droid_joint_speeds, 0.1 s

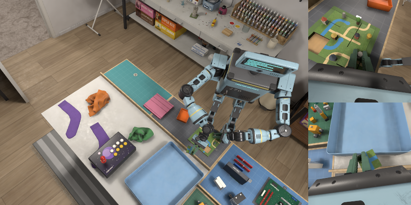R joints 108 36 -97 87 -136 70 83, 678 -252 137, 62 -23 -75, -34 -94 0, 12. L joints 86 18 -90 89 -85 43 -44, 434 -98 32, -13 -71 -69, -98 18 0, 15. Torso joints 443. Base. Camera 1351 -415 1624, -55 -13 -83, -31 95 5

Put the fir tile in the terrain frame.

[0.00, 0.00, 0.00, 0.00, 0.00, 0.00, 0.00, 1.00, 0.00, 0.01, 0.01, 0.01, 0.01, 0.00, -0.01, 1.00, 0.000, 0.000, 0.000, 0.00]
